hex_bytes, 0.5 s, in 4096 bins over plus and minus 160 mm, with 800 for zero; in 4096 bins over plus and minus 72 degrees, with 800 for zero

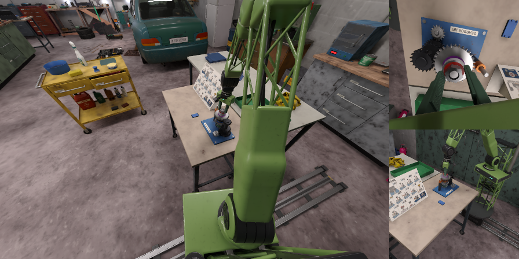R 197 613 694, 0 100 0, -72 0 70, 42. Base. Camera 793, 0 76 65, 100 0 0

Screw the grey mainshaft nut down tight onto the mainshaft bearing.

8008008008008007E1C3F800800800
